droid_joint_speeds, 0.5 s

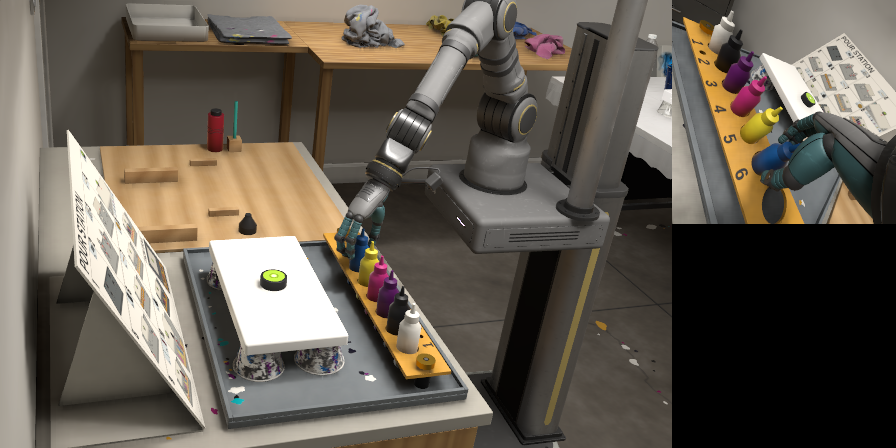R joints -30 26 10 103 -30 15 33, 465 322 84, 0 3 -100, 86 51 2, 42, tips 13 12 105, 18 67 105, 3 66 106. Torso joints 554. Base. Camera 884 1469 741, -27 -85 -45, -96 26 10

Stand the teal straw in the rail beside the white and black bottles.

[0.14, -0.14, 0.17, -0.10, 0.17, 0.24, -0.19, 0.48, 0.000, 0.000, 0.000, 0.000, 0.000, 0.000, 0.000, 0.000, 0.000, 0.000, 0.000, 0.000, 0.000]
